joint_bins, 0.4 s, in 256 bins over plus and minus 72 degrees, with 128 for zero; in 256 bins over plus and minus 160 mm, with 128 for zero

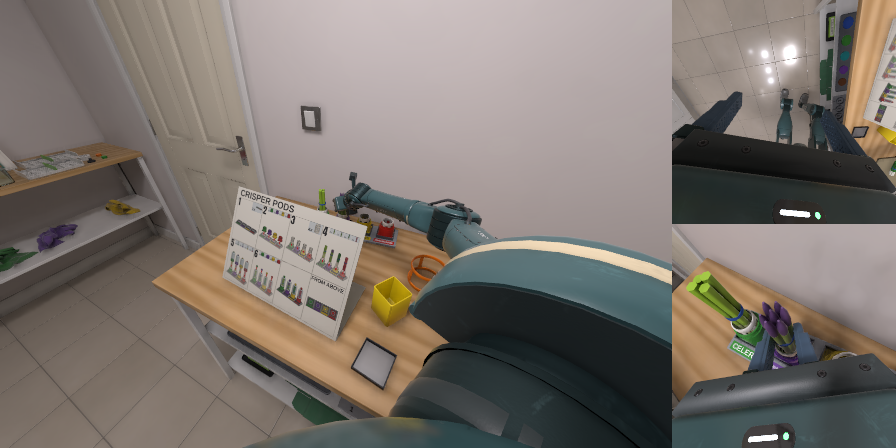R joints 55 55 -59 54 -133 35 35, 651 -577 105, 70 -31 -65, -40 -92 1, 27. L joints 129 42 -111 89 118 -97 43, 472 236 385, 0 0 -100, 0 -100 0, 110. Torso joints 426. Base. Head -41 36. Camera 95 -57 570, 61 -53 -58, -66 -75 0

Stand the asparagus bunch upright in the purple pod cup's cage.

128 128 128 128 128 128 128 94 128 128 128 128 128 128 128 255 128 128 128 128 128 128
